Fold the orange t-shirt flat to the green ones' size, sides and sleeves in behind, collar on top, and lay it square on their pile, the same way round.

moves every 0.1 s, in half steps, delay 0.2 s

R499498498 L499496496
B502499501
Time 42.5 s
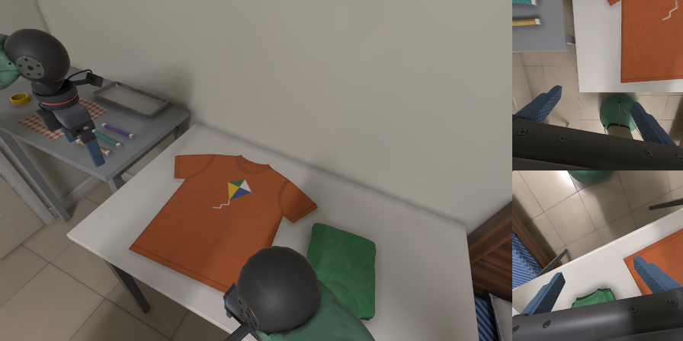C545 R513625277500600500422500563110e584585174 L411608365500600500578500437110e291572328

L501496498 B506497505
B511494510
B517490515
R503498497 B522487520
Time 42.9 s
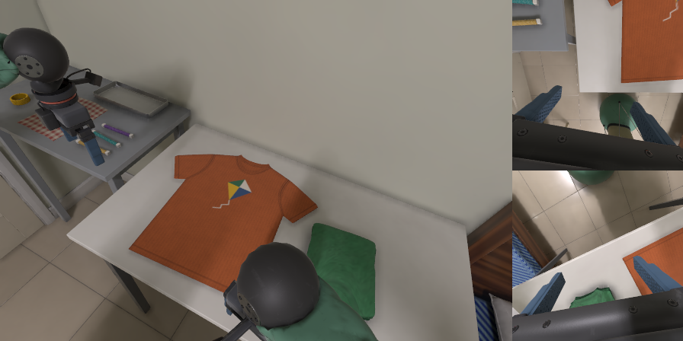C545 R513625279500600500422500562110e585585176 L410608366500600500579500438110e291572328

B527485524
B531484527
B535481530
B537480532
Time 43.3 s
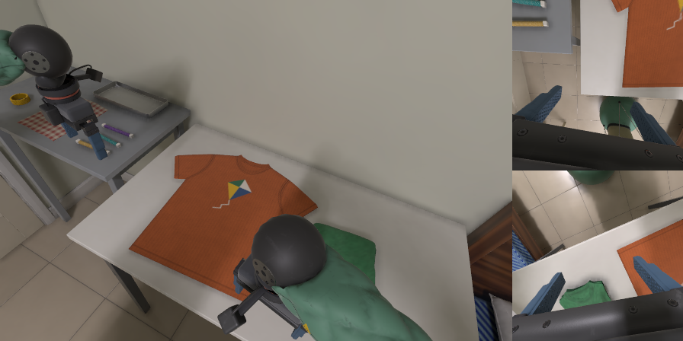C545 R517625290500600500418500557110e593585189 L409608371500600500582500443110e292572326

B539479534
L501496496 B539480534
B538480533
B537480532
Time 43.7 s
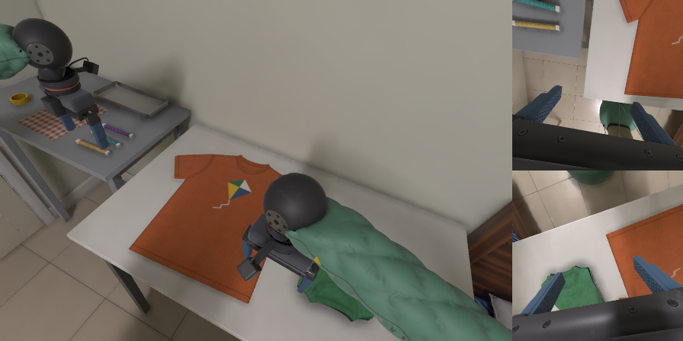C545 R521625308500600500413500549110e606585214 L406608378500600500587500451110e294572323

B534482530
B530484526
B526486523
B521488519
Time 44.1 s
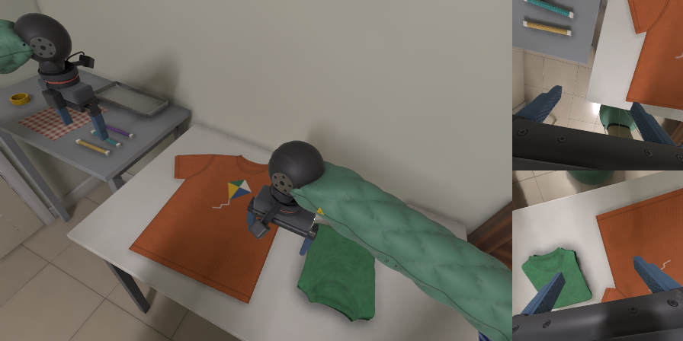C545 R523625325500600500409500541110e616585240 L402608385500600500591500459110e295572319

B516491514
B510494508
hold
hold
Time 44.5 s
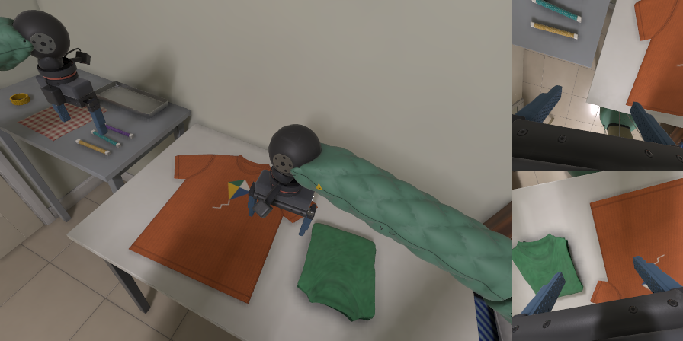C545 R523625335500600500407500537110e621585256 L400608388500600500593500463110e296572317

hold
hold
hold
hold
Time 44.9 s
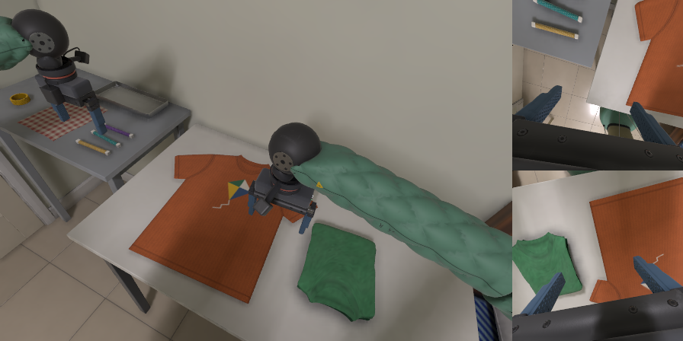C545 R523624335500600500407500537110e622585258 L399608388500600500593500464110e296572317

hold
hold
hold
R501488498e498496507 L501488498e508488508
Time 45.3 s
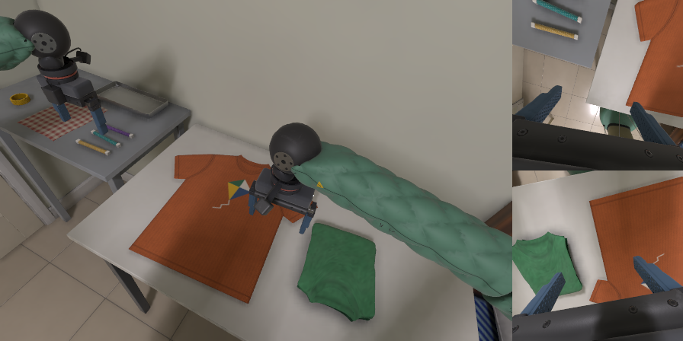C545 R524625335500600500407500537110e622585258 L400608389500600500593500464110e297572317

R501476498e498482507 L501474498e508474508
R501460498e498468507 L501458498e508460508
R501448496e496460507 L501446496e508454508
R501444498e496460507 L501444496e511452509
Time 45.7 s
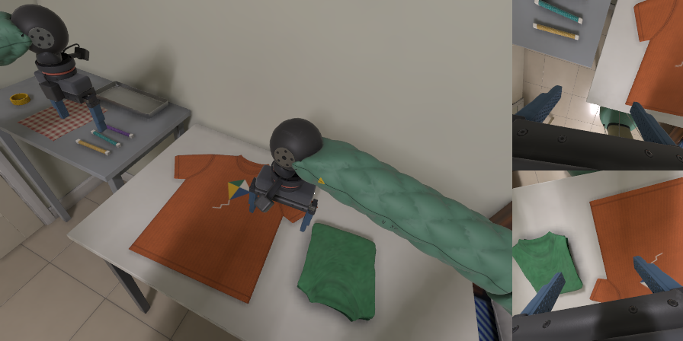C545 R524622335500600500407500537110e622583258 L400605389500600500593500464110e297570317

R501446498e496460507 L501446498e511452509
R501456498e496464507 L501454498e509456510
R501456498e496462507 L501454498e508456508
R501460498e496466507 L501458498e508458508
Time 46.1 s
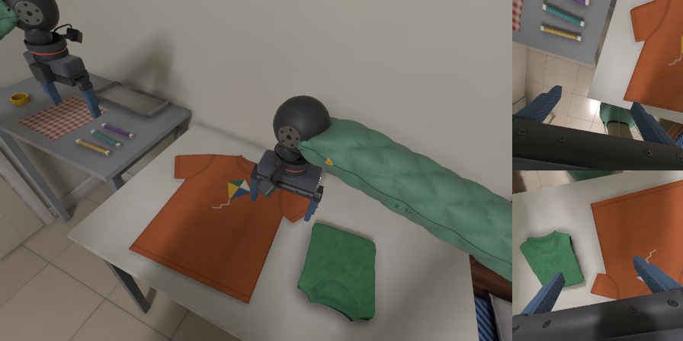C545 R524611335500600500407500537110e622573258 L400594389500600500593500464110e297561317

R501458498e496466507 L501458498e508458508
R501462496e496470509 L501460496e508460508
R501462496e496470509 L501460496e506460509
R501460498e496466509 L501458498e509456510
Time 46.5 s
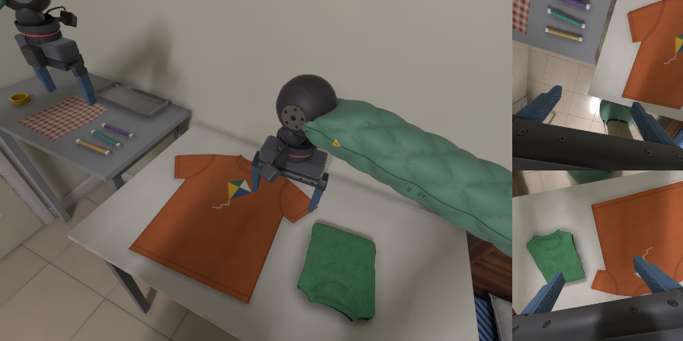C545 R524603335500600500407500537110e622565258 L400586389500600500593500464110e297552317

R501462498e498464507 L501462498e508456508
R501474498e498474507 L501474496e506466509
L501486496
hold
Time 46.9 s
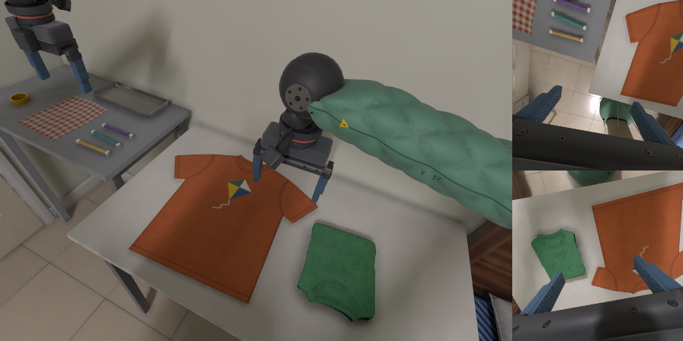C545 R524596335500600500407500537110e622557258 L400579389500600500593500464110e297544317

hold
hold
hold
R501496502500500500497 L508496490500500500497
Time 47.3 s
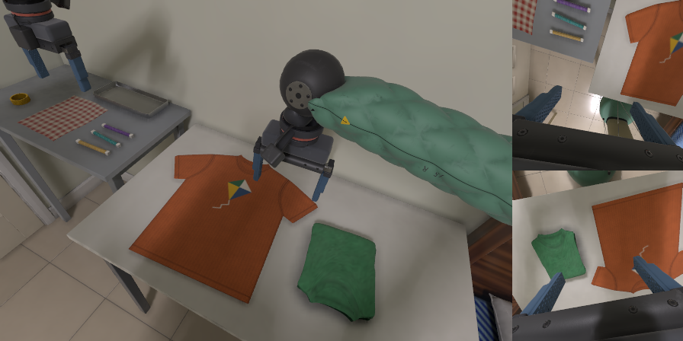C545 R524595335500600500407500537110e622555258 L400578389500600500593500464110e297542317

R501498510500500500493 L515498486500500500493
R503502520 L523502477
R504504530502500501497 L531504471500500500492
R505506540 L543508461
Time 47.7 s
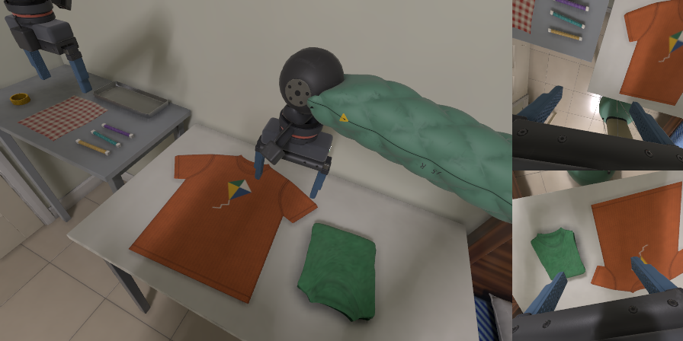C545 R524595337500600500407500537103e622555259 L401579387500600500593500464103e297542318

R505510548500500500496 L553510452502500499496e523480516
R508514558 L559516444e528478519
R507516564500500500496 L566518438500500500497e534476524
R506520569 L573524434e539476531
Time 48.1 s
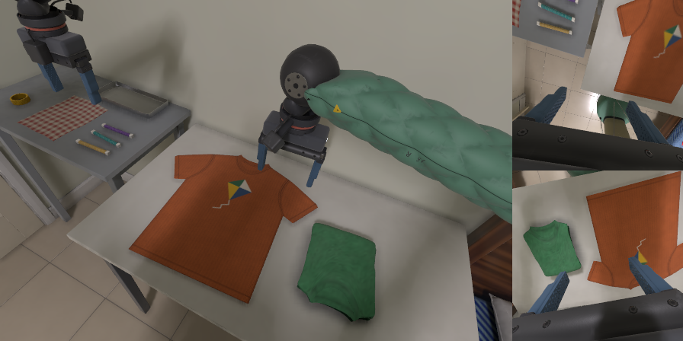C545 R525598346500600500407500537096e619557263 L411581379500600501593500464095e299540319

R508522568502500499496 L573526434500500500496e544476532
R506524569 L573532434e547478535
R507526564502500499496 L570534437499500498496e549480534
R507528564 L570536437e554478537
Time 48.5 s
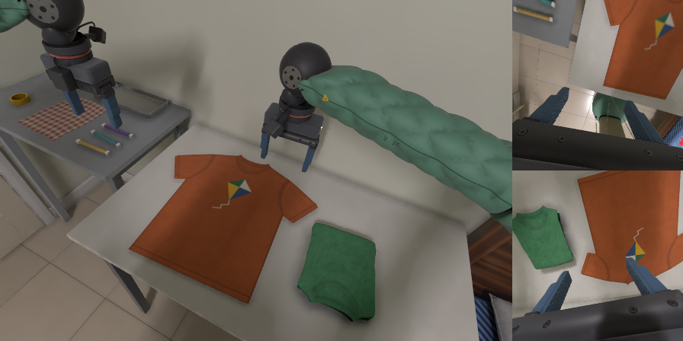C545 R526602361500600499407500537088e615559270 L425587366499600501593501464088e305535323

R507530562502500499497 L567538440500500500496e556480539
R506532561 L565538443e559482540
R508534558502500499496 L564542445499500498496e563486541
R507534554 L560542448e562488539
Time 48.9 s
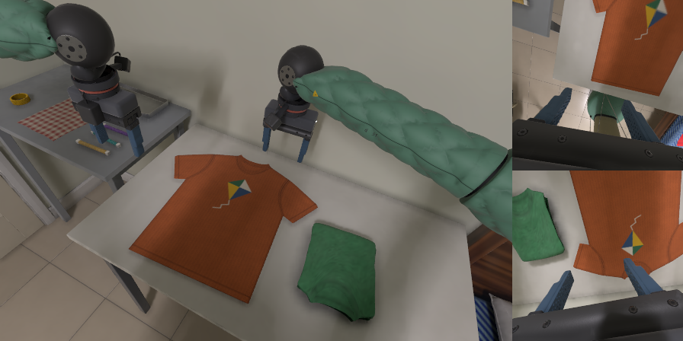C545 R527609375500600500407500537081e609562278 L439596354499600501593501464080e315530329

R505534550502500499496 L560546448499500498496e569488541
R505538548 L559548451
R507538548501500502496 L558548453500500500497
R504540546 L554550456
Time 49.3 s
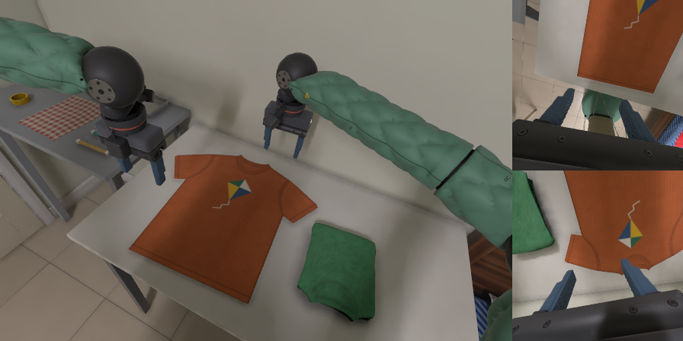C545 R528617387500600500407500537073e604566284 L452606344500600501593500464073e327526336

R506540544502500499496 L552552457500500500496e575500540
R504540538 L551552459e577506539
R504540536502500499496 L552554461499500498496e579510539
R503542534 L550554463e576514537
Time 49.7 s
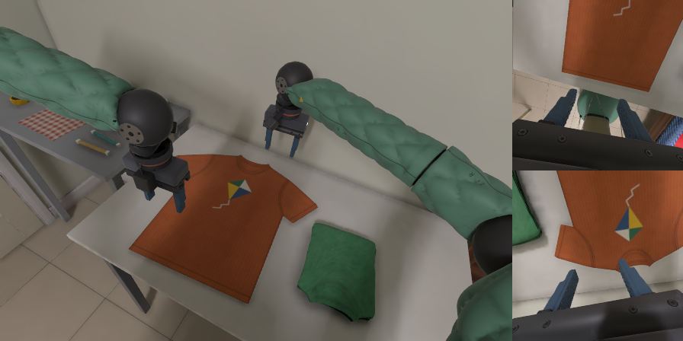C545 R529626397500600500407500536065e599571290 L463617336499600500593501464066e342525344

R503544532500500500497 L547554466500500500496e578518537
R505544532 L545556467e580524536
R504544530502500499496 L545558469500500500496e580528534
R503546526 L544560471e577532533
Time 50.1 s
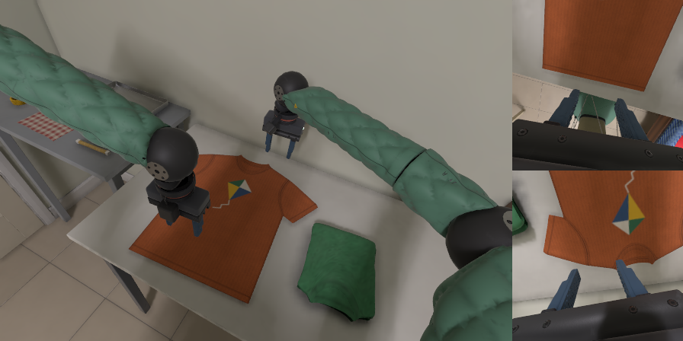C545 R530635405500600499407500537058e594576294 L473629329499600500593501464058e358526351

R502546522502500499496 L543560474499502498497e574534529
R502548522 L539560477
R503556520 L538562479
R504558515 L535564482
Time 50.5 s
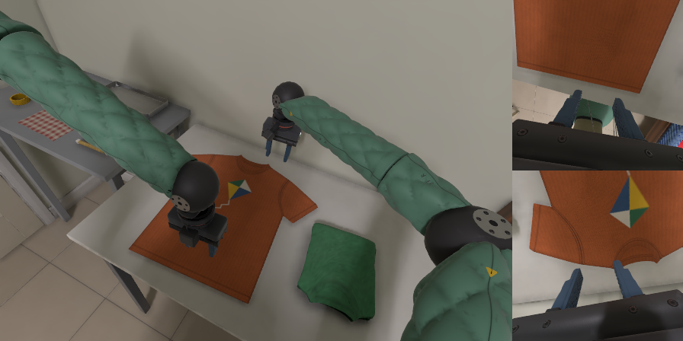C545 R530646411500600500407500536050e589581298 L482642324500600500593500463051e373530357

R500558515 L532570481e566550523
R499552513 L525564485e557544518
R501546510 L522558488
R502536506 L516546491
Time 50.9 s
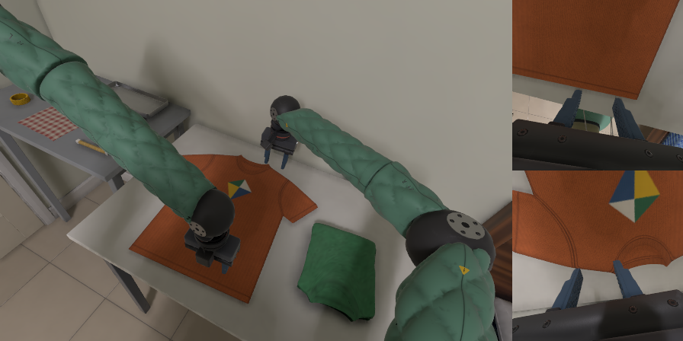C545 R531658415500600500407500536050e586587300 L489656320500600500593500463051e387538361

R501528502 L512538492
R500518500 L507526494
R498512501 L505516495
L503506497
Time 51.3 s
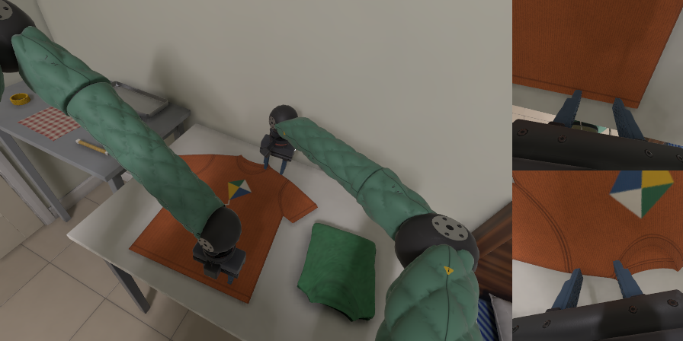C545 R531666416500600500407500537050e583592301 L492666319500600500593500463051e395544364

hold
L499498498
hold
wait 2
R501496496 L501496496
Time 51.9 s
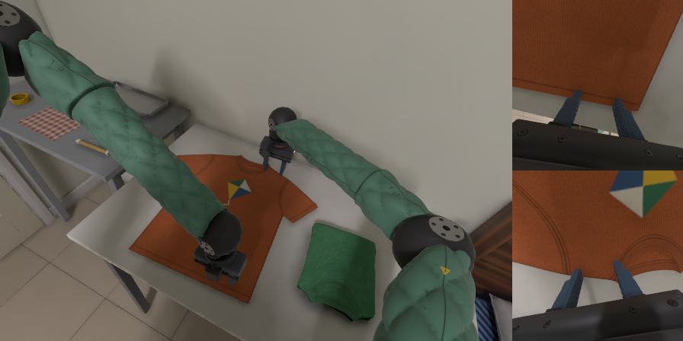C545 R531668417500600500407500536050e583593302 L493668319500600500593500463051e396546364

R501494496
hold
L499496498
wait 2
R499502496 L501504496
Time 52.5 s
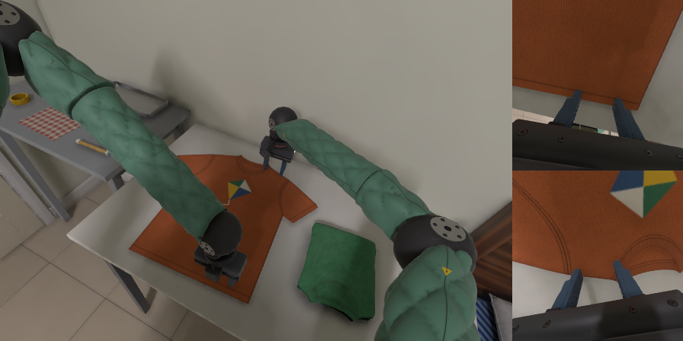C545 R531667416500600500407500536050e583593301 L493668319500600500593500463051e397546364

R501508496 L501510496
R503514495 L502514493
R503516495 L503516495e515514502
R502516493 L503516495e515514502
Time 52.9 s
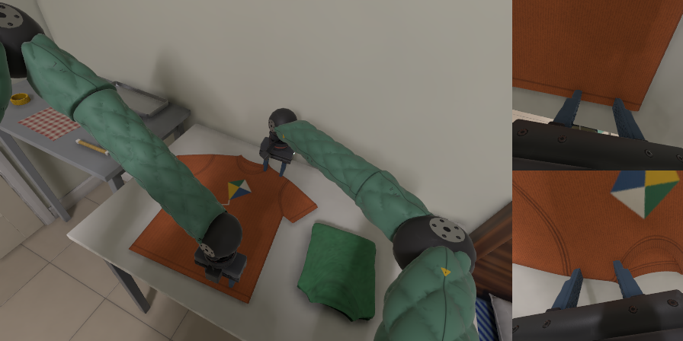C545 R531669416500600500407500536050e583593301 L493669318500600500593500463051e397547364

R501514496 L501514498e509518504
R501512498 L499512498
R499512498 L499512498
R499510498 L499510498
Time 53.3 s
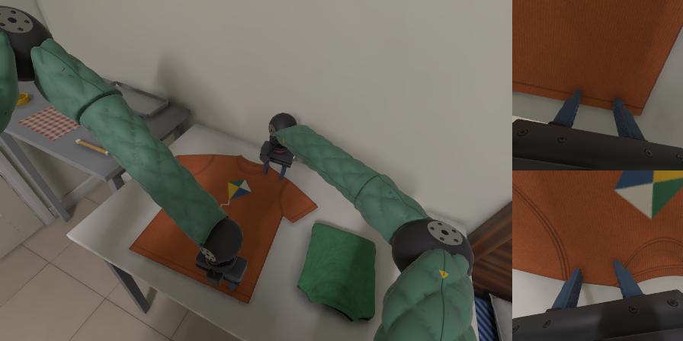C545 R532673416500600500407500536050e583595301 L494673318500600500593500463051e399549365

R499504498 L499506498
R499500498
hold
hold
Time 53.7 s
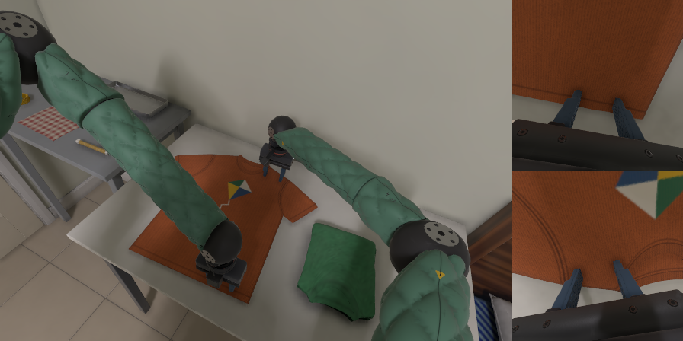C545 R532675416500600500407500536050e583596301 L493675318500600500593500463051e400550365

R499500498 L499502498
R499502498500500500495 L499502498500498500495
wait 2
L499502498500500500497
hold
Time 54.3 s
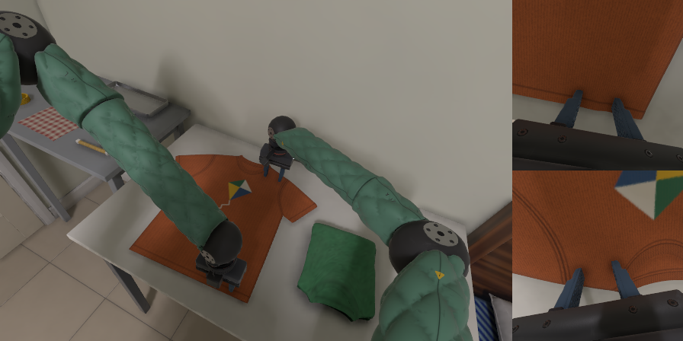C545 R532675416500600500407500536045e583597301 L493675318500600500593500464046e400551365

hold
R499502498500500500495 L499502498500500500497
hold
hold
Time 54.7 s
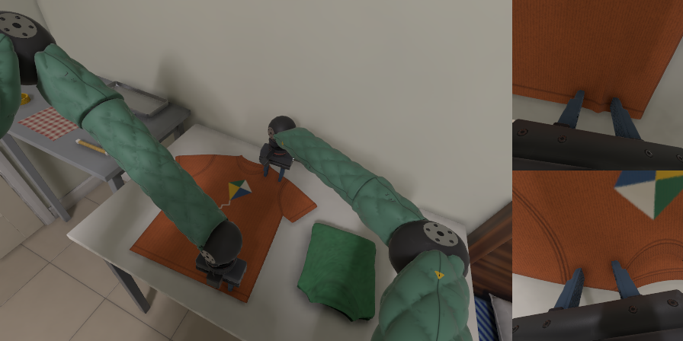C545 R532675416500600500407500536045e583597301 L493675318500600500593500464043e400551365

hold
R501502496500500500495 L499502498502500499495
hold
L499502498500500500497
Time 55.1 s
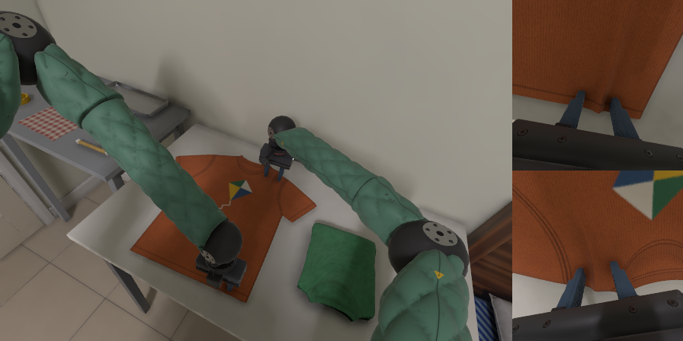C545 R531675416500600500407500536040e582597301 L493675318500600500593500464040e400551365

hold
R501502498500500500495 L499502498500500500497
hold
R501502498500500500497
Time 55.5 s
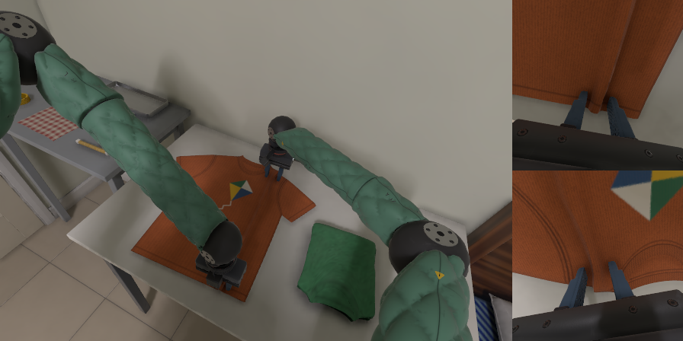C545 R531675416500600500407500536035e583597301 L493675318500600500593500464033e400551365

hold
R499502498500500500497 L499502498500500500495
hold
hold
